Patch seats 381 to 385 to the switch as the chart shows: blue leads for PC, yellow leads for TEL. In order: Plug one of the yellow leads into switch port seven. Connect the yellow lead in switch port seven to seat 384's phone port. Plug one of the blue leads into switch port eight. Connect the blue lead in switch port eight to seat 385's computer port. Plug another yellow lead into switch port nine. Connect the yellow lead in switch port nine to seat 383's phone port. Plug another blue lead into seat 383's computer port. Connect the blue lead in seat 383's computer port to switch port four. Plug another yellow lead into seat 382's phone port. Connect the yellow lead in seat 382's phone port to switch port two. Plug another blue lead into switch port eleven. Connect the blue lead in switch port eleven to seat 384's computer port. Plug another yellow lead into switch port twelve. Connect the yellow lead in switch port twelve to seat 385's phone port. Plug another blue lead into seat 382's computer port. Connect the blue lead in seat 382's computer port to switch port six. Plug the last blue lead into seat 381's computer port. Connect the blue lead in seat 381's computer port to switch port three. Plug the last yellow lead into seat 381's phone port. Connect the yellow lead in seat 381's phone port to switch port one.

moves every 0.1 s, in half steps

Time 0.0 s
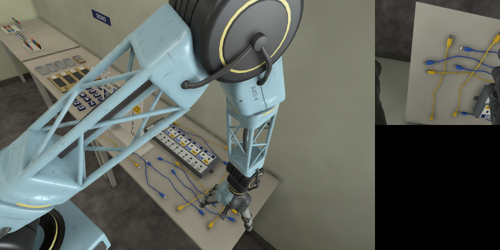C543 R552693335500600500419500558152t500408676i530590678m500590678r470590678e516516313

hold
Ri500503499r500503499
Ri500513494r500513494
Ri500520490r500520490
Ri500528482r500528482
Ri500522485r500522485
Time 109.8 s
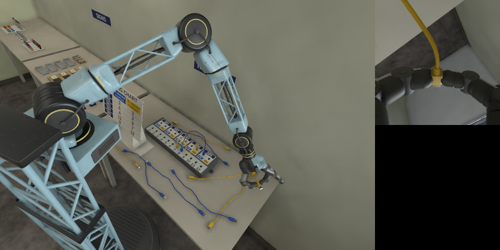C543 R602713379543585469590462521008t500482657i530599675m500514659r470598675e510565434

R518390517522526483500i500497501r500496502
R515388518523526481500
R510388522525528480500i500498501
R505388524528530479500
R499396534529534478500i500498501
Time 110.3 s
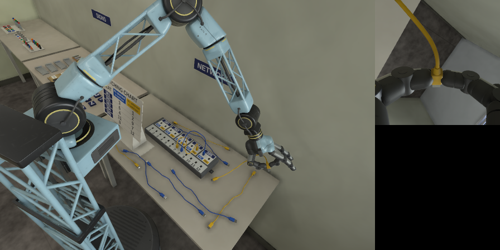C543 R605683385552582476582445487008t500482657i530596676m500514659r470595677e500540427

R493408540532538477500
R486430552532540477500
R481452561532540477500e460456502
R471486573530542476500
R463512580527544477500
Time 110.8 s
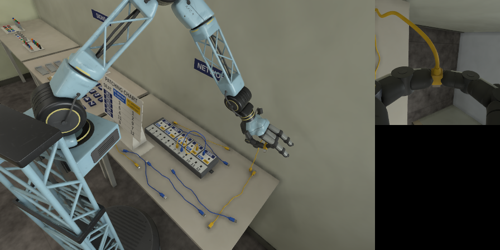C543 R600671401561576478555439443008t500482657i530595676m500514659r470595677e488526427

R455540585525540477500
R450556586519536479500
R445564579517532480500
R437566577517530482500
R429562570517528482500
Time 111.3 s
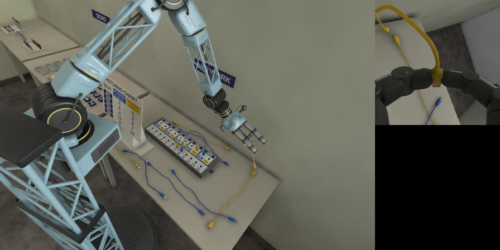C543 R586685422566569471522445420008t500482657i530595676m500514659r470595677e489532434

R422556566517528482500
R414548561517528482500
R405540556518526485500
R401528546517526487500
R396520539517526491500
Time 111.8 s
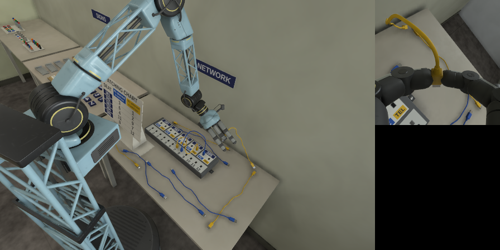C543 R562696436568564465493457410008t500482657i530595676m500514659r470595677e485540447

R393510532516524496500
R392500527515524497500
R389502523515528497500
R390510522514534492500
R404530522513540482500
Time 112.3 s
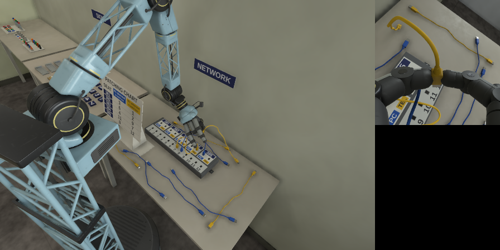C543 R533698443562565457467472410008t500482657i530595676m500514659r470595677e475538455

R422548519511544474500
R443564515509542466500
R458570513506538462500
R464578509504532461500
R468582507502526462500
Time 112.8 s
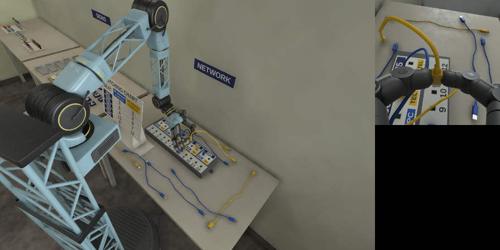C543 R520715446563548440433495426008t500482657i530595676m500514659r470595677e469563475

R475592504502518469500
R486604501501510482500
R497600498
R501584498
R500554500
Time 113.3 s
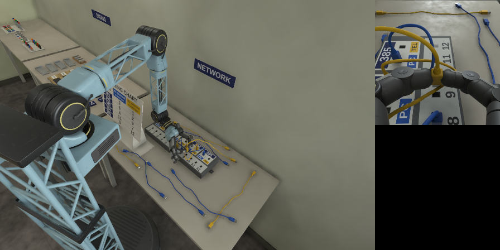C543 R517739446564541435428503431008t500482657i530595676m500514659r470595677e467593486

R498524499
hold
R500498500
R500498500
hold
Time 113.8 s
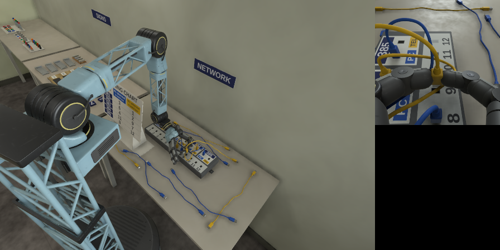C543 R517740446564541436428503430008t500482657i530595676m500514659r470595677e467596486

hold
hold
hold
hold
hold
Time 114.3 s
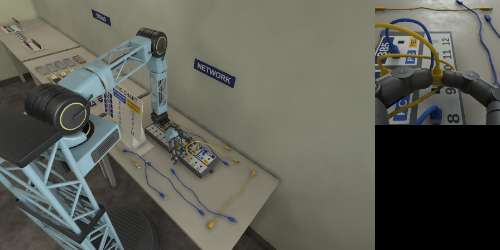C543 R517740446564541436428503430008t500482657i530595676m500514659r470595677e467596486

hold
hold
hold
R504500500501504505500
R506500501502506508500
R513498498
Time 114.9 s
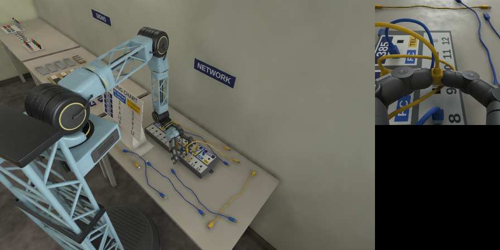C543 R518740446562544435427502432008t500482657i530595676m500514659r470595677e470594484

R515502495501502503500
R509508496
R504516498
R501518498
R501516498
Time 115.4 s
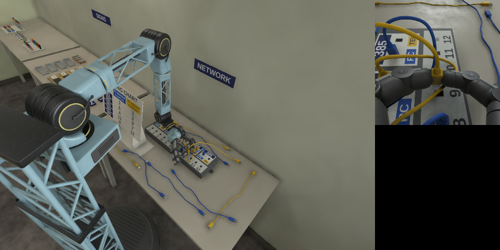C543 R520743445560545434426501433008t500482657i530595676m500514659r470595677e472596483

hold
hold
R500500500
hold
hold
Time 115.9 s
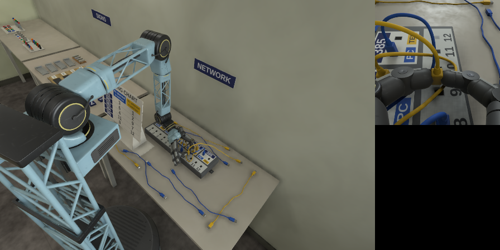C543 R520744445561545434426501433008t500482657i530595676m500514659r470595677e472597484

R500502500
R500504500
hold
R499504502
hold
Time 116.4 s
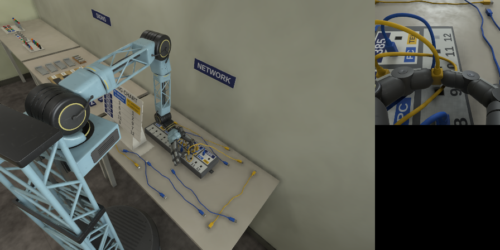C543 R520744445561545434426501433008t500483657i530595676m500514659r470595677e472597484

hold
R500502500
R500498500
R495498501
R486500504
R484500504
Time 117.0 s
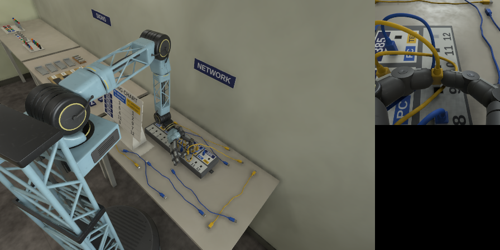C543 R518744446561545434426501433008t500483657i530595676m500514659r470595677e471597484

R485500505
R495500501
hold
R501502498
R500504500
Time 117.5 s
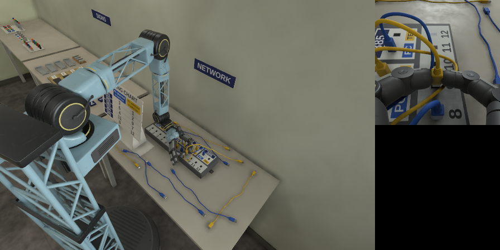C543 R517744446561545434426501433008t500483657i530595676m500514659r470595677e470597484

R500506500
R500506500
hold
hold
hold
R501508498
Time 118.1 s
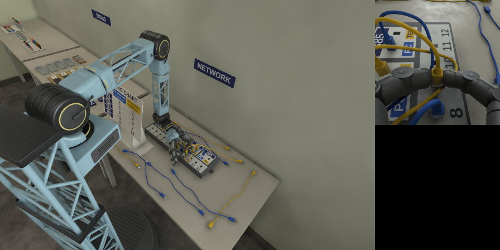C543 R517745446561545434426501433008t500483657i530595676m500514659r470595677e470598484

R501512498
R501516498
R502518497
R502520497
R503520495
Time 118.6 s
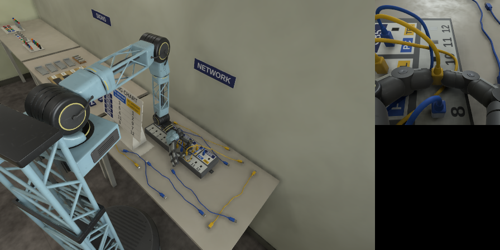C543 R517747446561545434426501433008t500483656i530595676m500514659r470595677e471601485

hold
hold
R502510497
R499506497
R499500497
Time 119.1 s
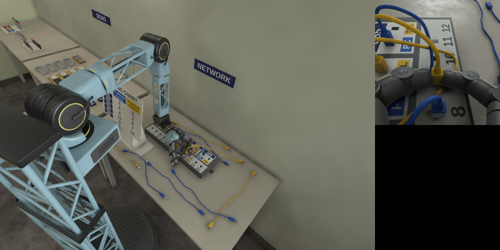C543 R517748446561545434426501433008t500482656i530595676m500514659r470595677e471601484

R498496499
hold
R500496500
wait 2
R500500500t500515492
R500504500t500511495i500508496m500482490r500508496
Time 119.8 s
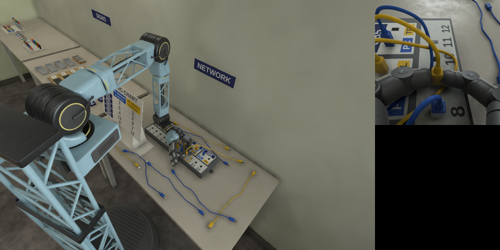C543 R517747446561545434426501433008t500482657i530595676m500514659r470595677e471601485

Rt500502499i500517491m500495497r500517491
R498500499t500496501i500528482m500505501r500528482
R501484498502500504500t500496501m500506501
R502466497506500506500t500496501i500514489m500506501r500512491
R505458496508500507500t500497501r500505495
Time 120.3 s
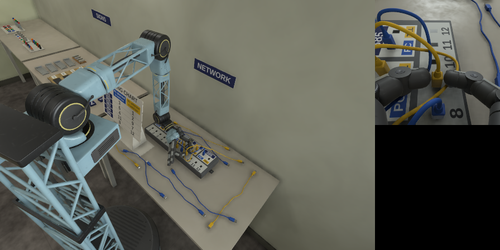C543 R517744446560547435426501433017t500479658i530622659m500519660r470622660e471595484

R505466496506500506500t500498500m500501500r500503497
R503480499t500499500
R502492501502500501500t500501500
hold
hold
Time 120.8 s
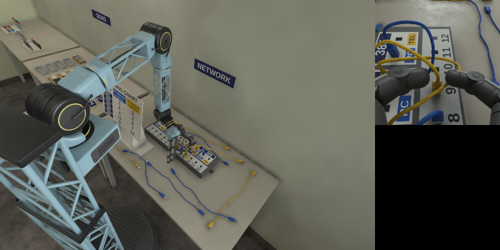C543 R518739446558551437426501433019t500478658i530624657m500520660r470625657e473588482

Rt500502500m500498500
Rt500505500m500495500
Rm500495500
Rt500504500m500495500
Rt500503500m500495500
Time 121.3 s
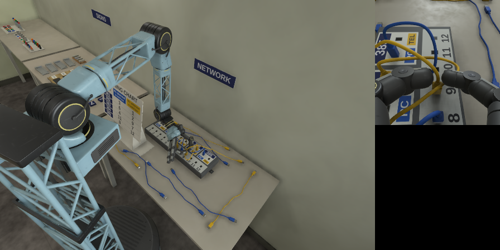C543 R518739446558551437426501433009t500483658i530624657m500515660r470625657e473588482

Rt500503500m500495500
Rt500504500m500495500
Rt500504500m500495500
Rt500504500m500494500
Rt500505499m500494499
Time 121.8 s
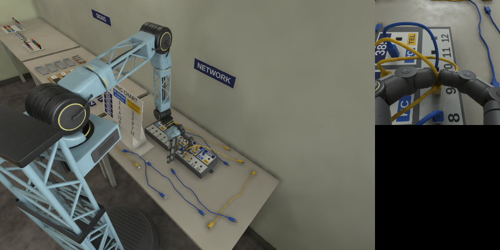C543 R518739446558551437426501433001t500486659i530624657m500510661r470625657e473588482

Rt500501499m500498499
Rt500506496i500498501m500490494r500497503
Rt500510494i500495504m500484490r500493506
Rt500513492i500492506m500479487
Ri500492506r500492506
R500500500i500492506r500492506
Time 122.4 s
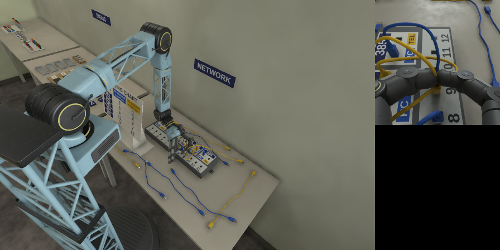C543 R518739446558551437426501433000t500488658i530617663m500507660r470618663e473588482

Ri500492505r500492506
Ri500492505r500492505
Ri500492505r500492505
Ri500492505r500492505
Ri500492505r500492505
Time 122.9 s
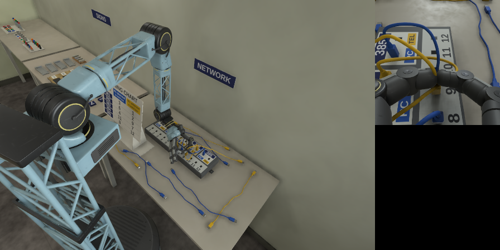C543 R518739446558551437426501433000t500488658i530606671m500507660r470606671e473588482

R499504502i500492504r500492504
R500510500i500491504
R500516500
R501520498r500496502
R501524498
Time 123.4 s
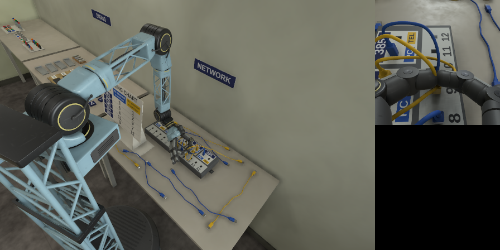C543 R518741446559551437426501433000t500489656i530595676m500507659r470597675e473590482

R500526500r500497501
R500526500m500482490
hold
hold
Rt500510496m500482491
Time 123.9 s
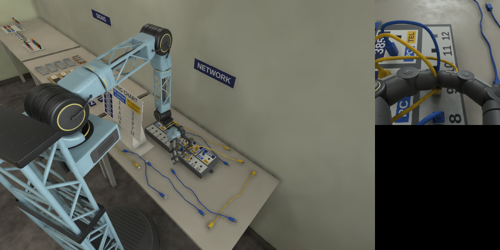C543 R518741445558551437426502433000t500489655i530595676m500507657r470594676e474590482

R498526499
R498530499
R500532500
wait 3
R497520501
R496510502
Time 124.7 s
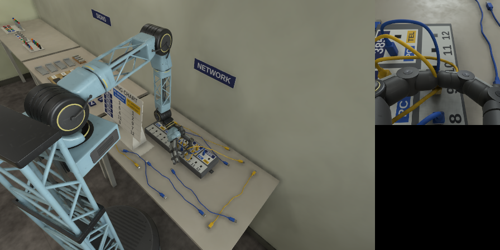C543 R518741445558552438426502433000t500489655i530595676m500508657r470594676e474590481

R497504501
R497500501
hold
R500504500
hold
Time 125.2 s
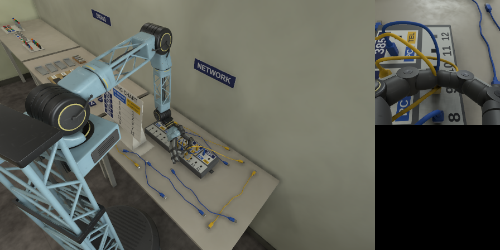C543 R518740446558551437426501433000t500489656i530595676m500507659r470594676e473589482

hold
hold
Rt500509495i500503499m500485491r500503499
Rt500500498i500514493m500496496r500514493
Rt500491501i500519490m500510501r500519489
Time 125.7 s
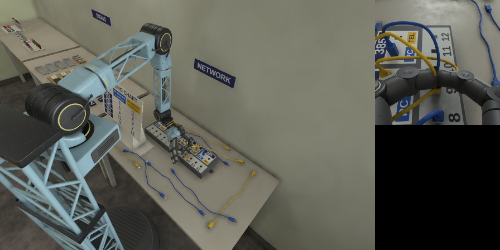C543 R518740446558551437426501433000t500488656i530598674m500507659r470598675e473589482

Rt500488502i500522486m500514502r500521487
R500504500t500488502i500518487m500515502r500518487
Ri500512490m500509501r500512491
Rt500497500m500503500r500507494
hold
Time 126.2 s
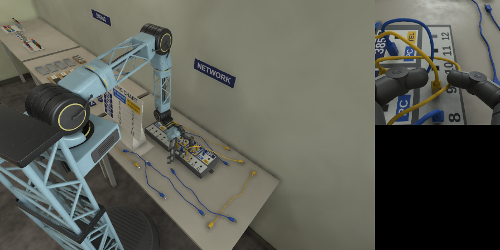C543 R518741446558551437426501433024t500476658i530623658m500522660r470623658e473590482

hold
hold
hold
hold
hold
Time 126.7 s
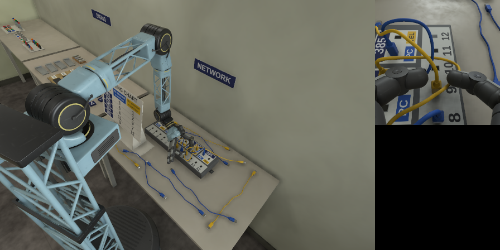C543 R518741446558551437426501433023t500476658i530624657m500522660r470624657e473590482

hold
hold
hold
hold
hold
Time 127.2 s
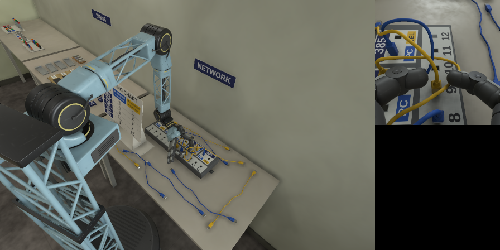C543 R518741446558551437426501433023t500476658i530624657m500522660r470624657e473590482

hold
hold
hold
hold
hold
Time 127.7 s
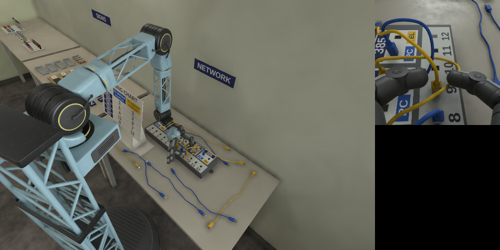C543 R518741446558551437426501433023t500476658i530624657m500522660r470624657e473590482

hold
hold
R494496506499500502500t500499500m500501500
R488492512t500498500m500502500
R481484521
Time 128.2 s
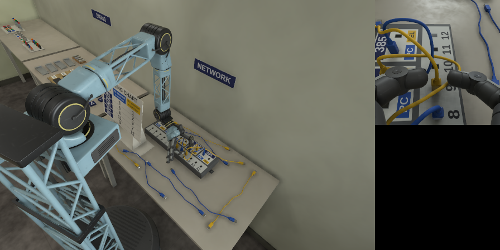C543 R517740447558551437426500433024t500475657i530624657m500523660r470624657e473589482

R473476531499500502500
R464456542
R461434547
R471414534
R490400517
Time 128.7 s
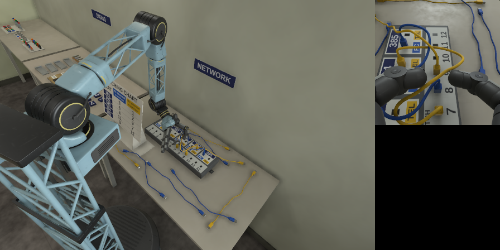C543 R508726457558551437426500432027t500474657i530624657m500524660r470624657e467576482

R514398499504500493500
R537404489508498486500
R556416479514496480500
R570426476520494477500e493432468
R580434470527494474500e499440467
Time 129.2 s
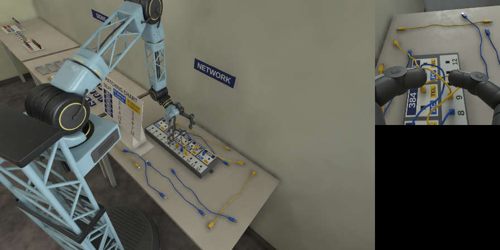C543 R519702454566550444429516431027t500474657i530624657m500524660r470624657e464554474

R585442466530494473500
R589454466533492480500
R593470471534490485500
R597492480533486496500
R597514492528480507500
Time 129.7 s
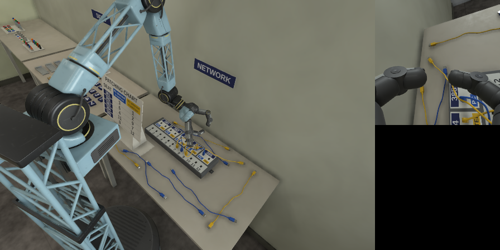C543 R543692447577553464439546435027t500474657i530624657m500524660r470624657e469542464

R595534500523474516500
R593548503519470523500
R592556505512468528500
R590560501507464527500
R587562498503462527500
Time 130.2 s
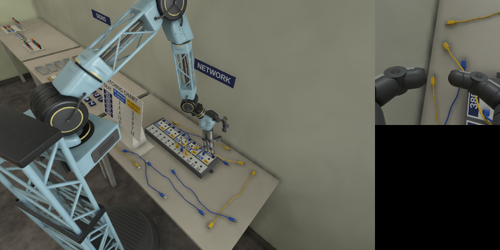C543 R567705448571570491447544428027t500474657i530624657m500524660r470624657e489544447

R584562491500462528500
R584564484497462529500
R582568478496462527500
R581574473492464530500
R575578474488466532500
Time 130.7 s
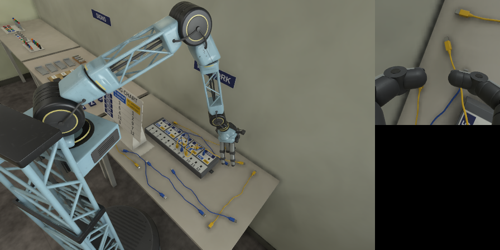C543 R588723444551586507464529412027t500474657i530624657m500524660r470624657e510556427

R566580483485468533500
R555580493484468532500
R544576500479470532500
R536570502478474529500
R523560504481480524500e514598520
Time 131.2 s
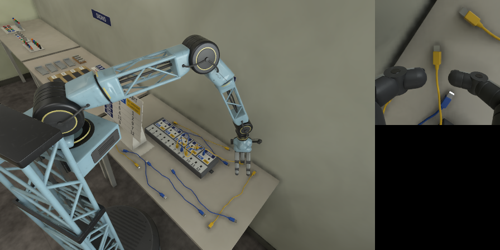C543 R601743442522598501484505401027t500474657i530624657m500524660r470624657e519582428

R512548500485486517500
R503526499492492509500
hold
hold
hold
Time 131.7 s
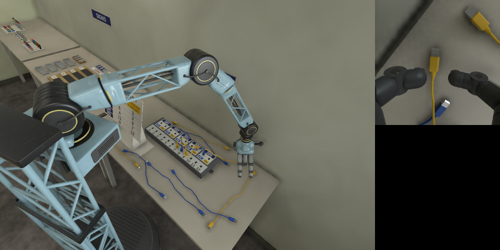C543 R603750441513599496491497400027t500474657i530624657m500524660r470624657e520593430

R498518503501502498500
R494534506501506498500
R493546505500508500500
R498544503500506500500
R499536497
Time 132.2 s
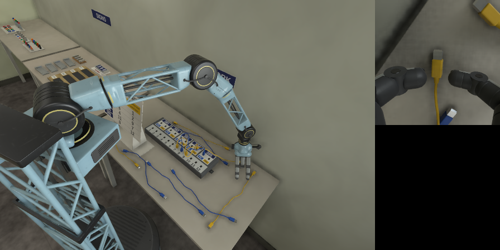C543 R601758442513599495487497401027t500474657i530624657m500524660r470624657e520600431

R502522497501502498500
R499510497
hold
Rt500499501
hold
Rt500502501m500499501
R497502501t500505501m500496501
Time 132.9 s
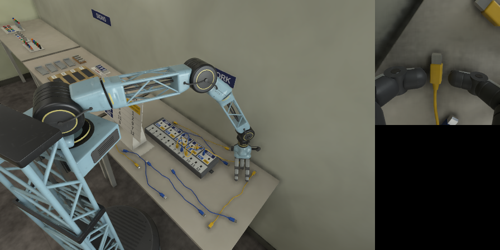C543 R602761442514599496486498401026t500474657i530624657m500524660r470624657e520602431

hold
R497502501m500495500
Rt500503500m500495500
R499502497m500495500
Rt500502500m500495500
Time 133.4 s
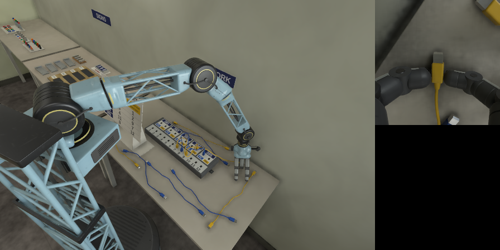C543 R602761442514599496486498401014t500480657i530624657m500517660r470624657e520602431

Rt500503500m500495500
Rt500499500i500499501m500499499r500499501
Rt500500499i500496504m500498498r500494505
Ri500494505r500493506
R498496499t500503499i500492506m500495498r500492506
